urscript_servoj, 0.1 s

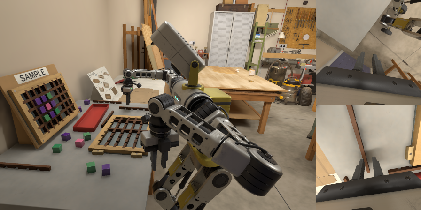R joints 89 94 -85 105 91 -94 -156, 335 -485 61, 0 1 -100, 22 98 1, 23. L joints 141 94 -116 139 -72 109 -29, 249 329 131, 0 -1 -100, -98 -22 0, 23. Torso joints 355. Base. Camera 349 851 536, -16 -92 -35, -99 16 3
servoj([1.5585, 1.6374, -1.4896, 1.8261, 1.5962, -1.6409, -2.7299]) # right
rq_move(202) # right
servoj([2.4595, 1.6378, -2.0188, 2.4176, -1.2601, 1.8938, -0.5022]) # left
rq_move(202) # left
set_torso([0.355])
set_base([0.000, 0.000, 0.0000])

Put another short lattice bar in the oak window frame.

servoj([1.5420, 1.6495, -1.4980, 1.7928, 1.5837, -1.6167, -2.7771]) # right
set_base([0.000, 0.000, -0.0002])
